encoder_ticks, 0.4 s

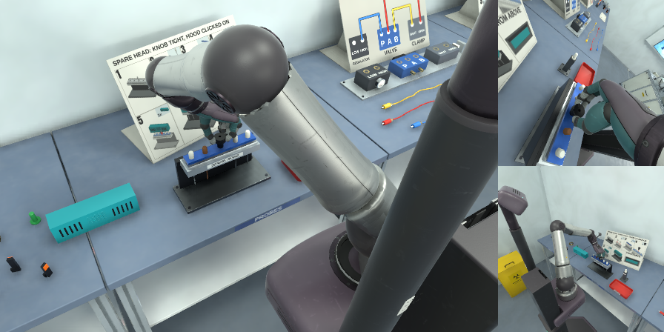R joints -56 39 -45 94 -8 68 111, 499 80 1030, 0 1 -100, -4 -100 -1, 21, tips 14 27 124, 24 63 125, 7 62 125, -10 42 56, -22 41 51. Torso joints 728. Base. Camera -160 380 1657, 61 -35 -71, -49 -87 1
1412,2496,1534,3118,1952,2824,3315,21,14,27,124,24,63,125,7,62,125,-10,42,56,-22,41,51,728,0,0,2048

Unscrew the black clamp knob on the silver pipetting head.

1394,2304,1563,3366,1687,2365,2959,6,17,52,116,22,50,121,6,51,120,-11,43,56,-21,41,51,728,0,0,2048
